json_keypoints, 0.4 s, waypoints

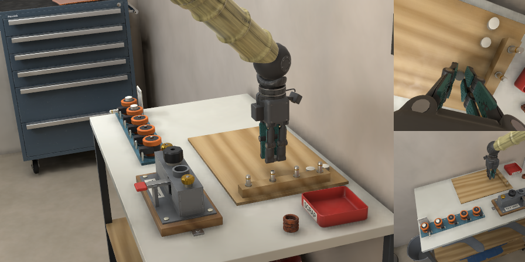R 895 -288 59, 0 0 -100, -5 -100 0, 18. Camera 311 -1546 686, 28 88 -38, 95 -32 -6
{"arm": {"points": [894.9, -287.8, 178.7, 895.6, -268.9, 58.7, 893.9, -306.9, 58.7]}}

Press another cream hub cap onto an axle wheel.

{"arm": {"points": [827.9, -158.5, 199.2, 827.9, -148.7, 79.2, 827.0, -168.7, 79.2]}}
